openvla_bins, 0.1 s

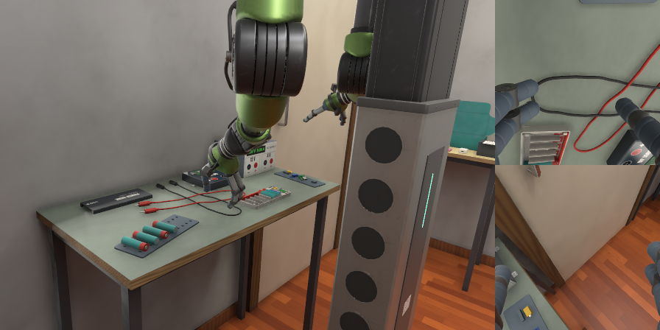R 303 -177 1399, -16 41 90, 98 0 17, 126, tips 0 -75 146, 12 74 147, -12 74 147. L -77 81 989, -13 84 53, -82 -39 42, 74, tips 0 46 145, 12 -45 147, -12 -44 147. Base. Camera 404, 5 -96 -27

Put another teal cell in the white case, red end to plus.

128 128 128 128 128 128 255 128 128 128 128 128 128 128 128 128 113 131 113 116 125 123 150 128 128 128 128 128 128 128 128 128 128 128 128
